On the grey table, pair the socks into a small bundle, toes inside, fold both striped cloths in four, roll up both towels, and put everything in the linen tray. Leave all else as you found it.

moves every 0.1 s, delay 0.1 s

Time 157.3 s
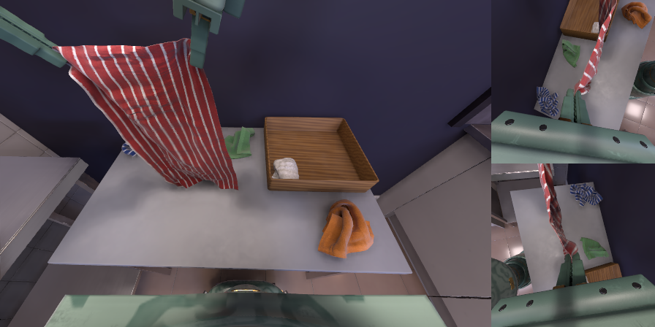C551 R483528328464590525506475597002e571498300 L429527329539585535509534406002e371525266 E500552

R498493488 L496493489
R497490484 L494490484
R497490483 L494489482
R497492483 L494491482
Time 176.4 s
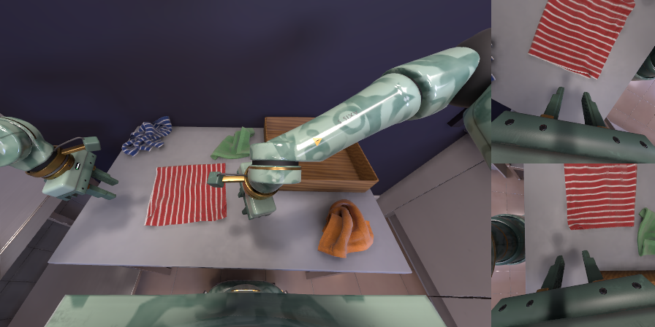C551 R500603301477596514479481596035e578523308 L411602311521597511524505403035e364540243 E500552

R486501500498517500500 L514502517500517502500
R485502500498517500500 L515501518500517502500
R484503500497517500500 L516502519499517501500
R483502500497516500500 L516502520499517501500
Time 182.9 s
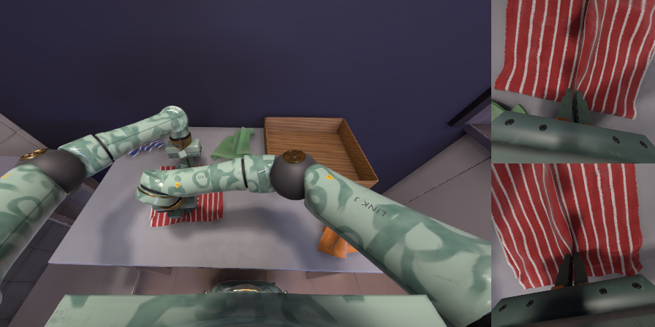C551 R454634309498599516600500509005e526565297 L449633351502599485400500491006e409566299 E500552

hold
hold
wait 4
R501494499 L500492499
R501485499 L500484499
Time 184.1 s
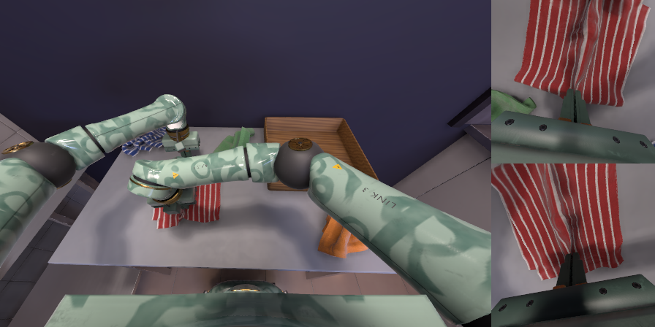C551 R454624309498599516600501509002e527560299 L450623351502599485400500491002e407562300 E500552

R502465498 L502465498
R501465498 L502465498
R501465498 L502465499
R502466498 L502466499
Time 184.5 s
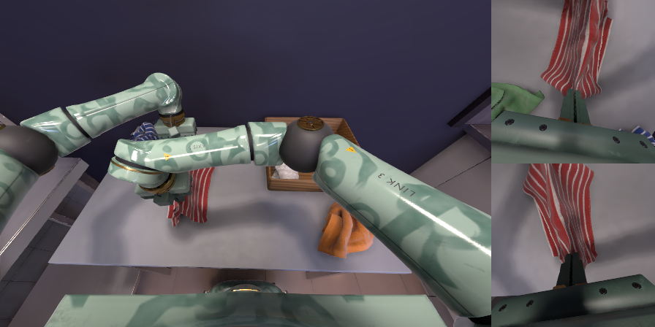C551 R455609308498599516600501510002e528551302 L451608350502599485400500491002e405553301 E500552

R502468499 L501468499
R502471499 L501471498
R501475499 L502475498
R501479499e500490501 L501480499
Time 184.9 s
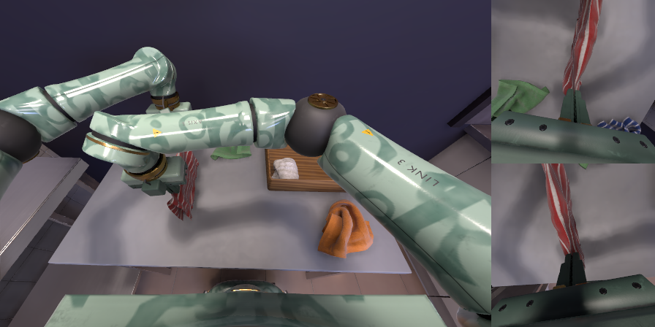C551 R456596307498599516600501510002e529542303 L451595349502599485400500491002e404546302 E500552

R501488499 L501488500
hold
hold
L500500499
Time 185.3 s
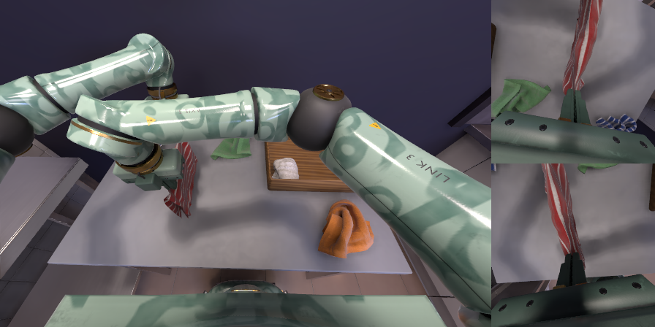C551 R456591307498599515600501510002e529539304 L451591349502599485400500491002e404542302 E500552

hold
hold
R500499499
R499499499
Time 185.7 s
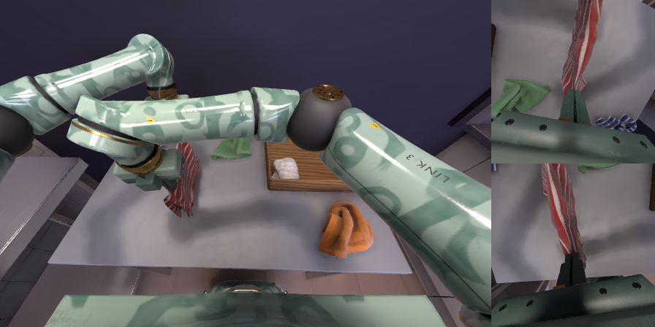C551 R456592307498599515600501510002e529539304 L451591349502599485400500491002e404542302 E500552

hold
hold
hold
hold
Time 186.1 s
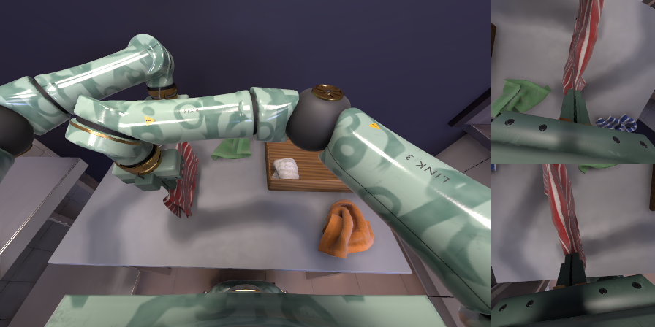C551 R455591307498599515600501510002e529539303 L451591349502599485400500491002e404542302 E500552

hold
hold
hold
R508497500501495499500 L502497499500495500500
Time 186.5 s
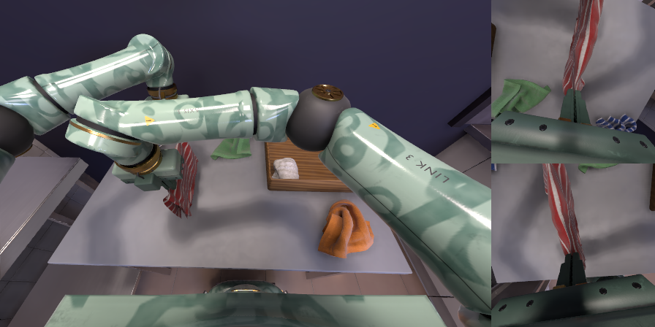C551 R455591307498599515600501510002e529539303 L451591349502599485400500491002e404542302 E500552

R516495501501490499500 L505494498500490500500
R522493501500488500500 L507492498500487500500
R525492502499488500500 L508492498500487500500
R526491503499488500500 L508492498500488500500
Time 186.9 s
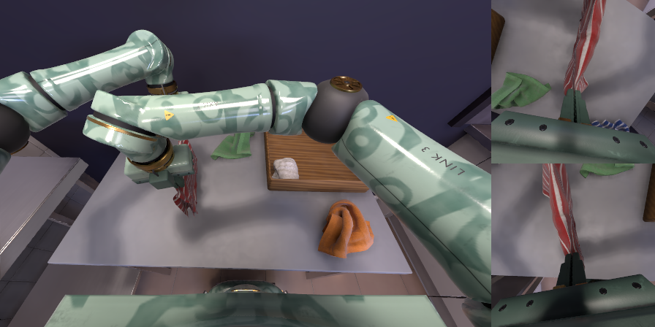C551 R462589308496599516597500523002e535537306 L453589349504599485403500476002e404540302 E500552

R527492503499488500500 L508491497500488500500
R528492502500488499500 L510491497500488500500
R528492502500487499500 L510492497500487500500
R529492503500487500500 L511492496500487500500
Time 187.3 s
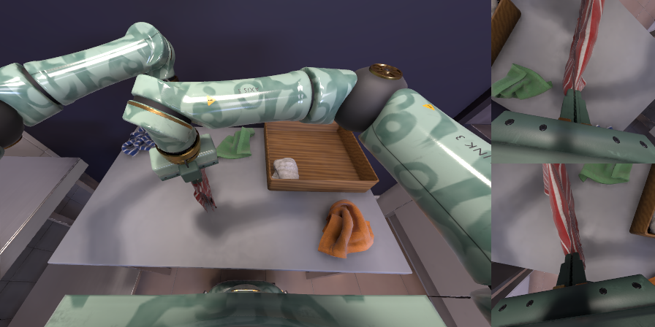C551 R474586309493599515592500540002e548535310 L457586348506599486408500460002e404537302 E500552

R529493503499487500500 L512492495500487500500
R530493503499487499500 L515493494500487500500
R532493503500487499500 L516493493500487500500
R532494503500487500500e534498498 L516494491500487500500
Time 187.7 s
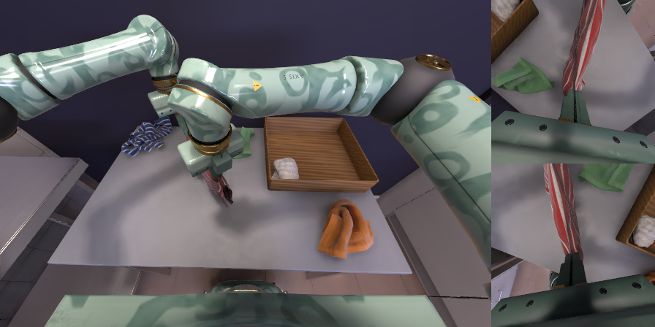C551 R486583310491599513582500557002e562532311 L463583346509599488418500443002e405534303 E500552

R532494503500487500500e535500497 L517493491500487500500
R532495504499487500500 L518493491500487500500
R531495504499488499500 L518495491500487500500
R530495505500488499500 L518495491500487500500
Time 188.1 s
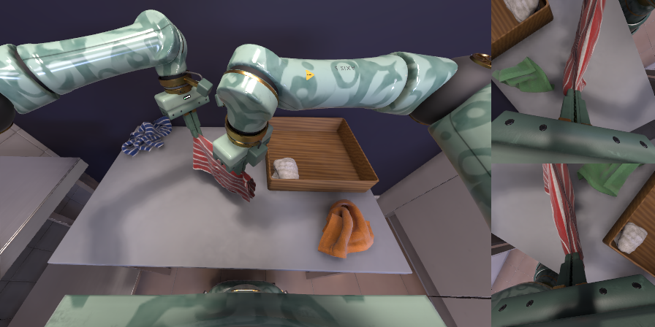C551 R500581312488599511570501572002e577532310 L470580342511599490431500428002e406531303 E500552

R529495504500487500500 L517495490500487500500
R529495505500487500500 L518495490500487500500
R529496506500487500500 L519496490500487500500
R528497506500487500500 L519496489500488500500
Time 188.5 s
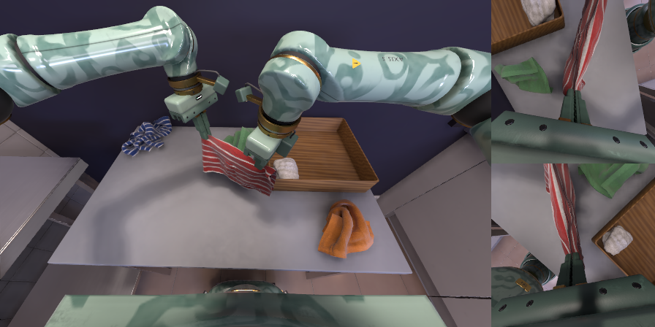C551 R512579314486599509555500584002e591530306 L477578338513599492446500416002e409528304 E500552

R528497506500487500500 L519496489500488500500
R527497506500487499500 L519497490500487500500
R527498506499487499500 L520499490500487500500
R528499508499488500500 L521499490500488500500
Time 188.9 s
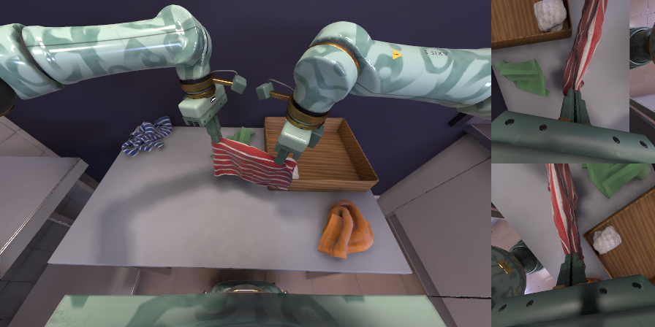C551 R524578317485599506538500593002e602529300 L485577334514599494462500407002e412525305 E500552

R528499508500489500500 L522499490500489499500
R528499508500489500500 L524499490500489499500
R528500508500489500500 L525499490500488500500e517489503
R527500508500489500500 L524499491500488500500
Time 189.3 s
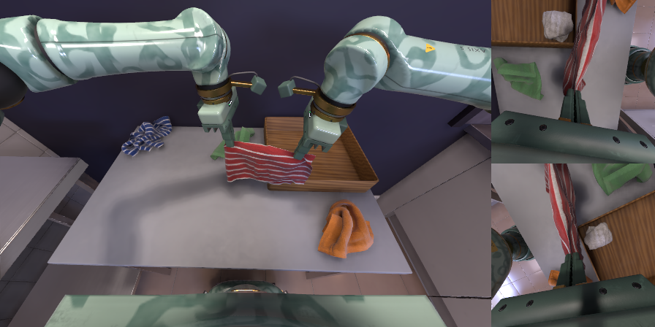C551 R536578321484599503522501598002e611529293 L495577329515599497478500402002e418522307 E500552

R525499508500488500500 L523499491500489500500
R521499507500488499500 L520499492500489500500
R517500505500490499500 L517499494500490500500
R510500503500494500500 L510500496500494500500
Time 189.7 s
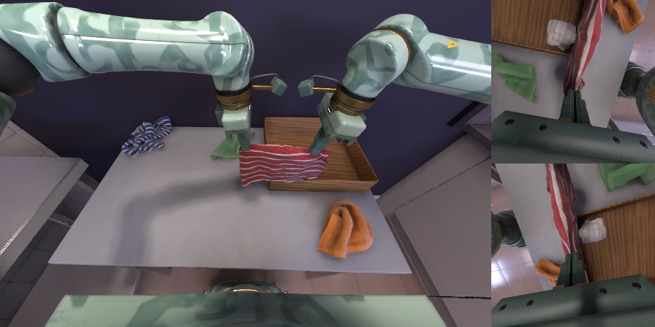C551 R546578324484599500505501600002e617529288 L504577326515599499495500400002e426518308 E500552

hold
hold
R500499499
hold
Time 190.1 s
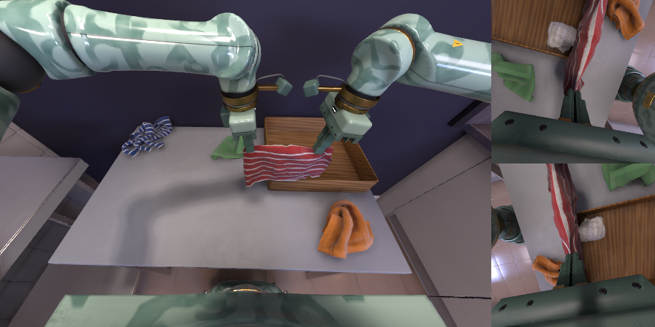C551 R548578325484599500502501600002e619529287 L506578325515599499498500400002e428517308 E500552

hold
hold
hold
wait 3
B500496500
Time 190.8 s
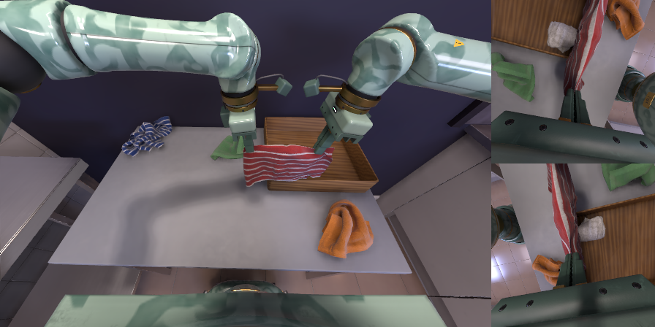C551 R548578325484599500502501600002e619529287 L506578325515599499498500400002e428517308 E500552

L500499500500499500500 B500488500
B500477500
B500466500
B500458500
